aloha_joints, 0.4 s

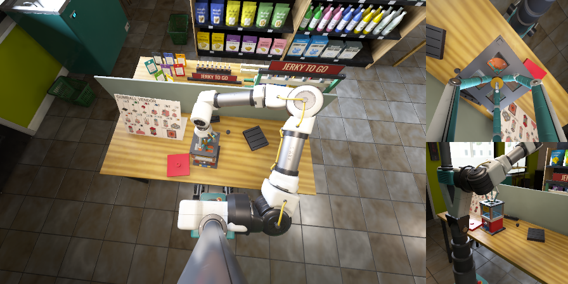R joints 122 16 -115 107 -65 68 159, 386 56 280, 0 0 -100, -19 98 0, 29, tips 0 -21 200, 18 11 200, -18 11 200. Torso joints 367. Base. Camera 58 -2 1126, 36 1 -93, 3 -100 0
[2.129, 0.274, -2.013, 1.875, -1.137, 1.180, 2.774, 0.17, 0.000, -0.021, 0.200, 0.018, 0.011, 0.200, -0.018, 0.011, 0.200, 0.367, 0.000, 0.000, 0.000]

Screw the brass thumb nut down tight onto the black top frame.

[2.129, 0.274, -2.014, 1.875, -1.137, 1.180, 2.774, 0.22, 0.000, -0.025, 0.199, 0.022, 0.012, 0.200, -0.022, 0.013, 0.199, 0.367, 0.000, 0.000, 0.000]
